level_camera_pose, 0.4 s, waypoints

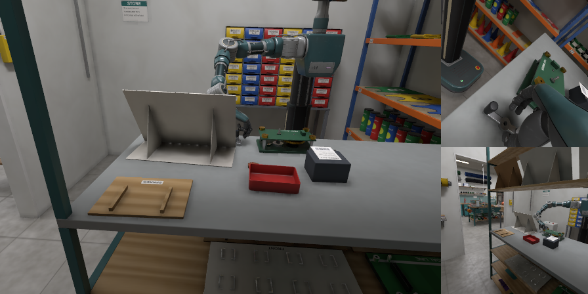R 96 419 1136, 0 100 -1, 100 0 9, 38, tips 15 20 125, 23 73 125, 6 73 125, -10 41 66, -21 39 59. Base. Camera 455, 1 39 92, 100 -2 0
R524605534500600499600500509038t500500500i500500500m500500500r500500500l500500500 B500500500

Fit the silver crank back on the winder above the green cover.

R524611534500600499600500509038m500500501
